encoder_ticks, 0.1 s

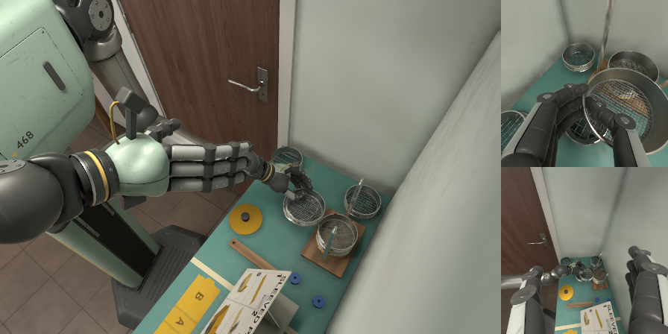R joints 73 49 -42 134 -62 -2 -171, 471 1 648, 35 82 -45, 93 -33 13, 126, tips 0 -75 145, 23 74 147, 0 74 147, -23 74 147. L joints -5 5 -12 94 27 -41 87, 591 279 138, 72 24 -65, 24 -97 -10, 0, tips 0 8 144, 23 -3 145, 0 -8 147, -23 -5 145. Torso joints 924. Base. Camera 657 -240 988, -25 53 -81, 94 35 -6
2876,2603,1570,3571,1345,2030,99,126,0,-75,145,23,74,147,0,74,147,-23,74,147,1996,2100,1917,3113,2358,1582,3043,0,0,8,144,23,-3,145,0,-8,147,-23,-5,145,924,0,0,2048

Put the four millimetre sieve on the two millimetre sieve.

2875,2604,1570,3570,1346,2031,98,126,0,-75,145,23,74,147,0,74,147,-23,74,147,2065,2076,1919,3032,2353,1608,3050,0,0,-11,133,23,1,143,0,7,140,-23,5,141,924,0,0,2048
